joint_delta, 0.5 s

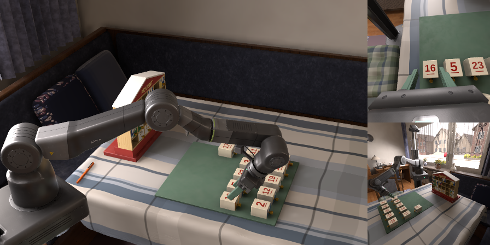R joints 41 84 19 17 108 -152, 546 -425 83, -21 54 -81, 93 36 0, 55. Torso joints 499. Base. Camera -463 -1225 1134, 60 61 -52, 69 -72 -5

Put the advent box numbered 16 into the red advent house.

R499504498500496500500 B500500500
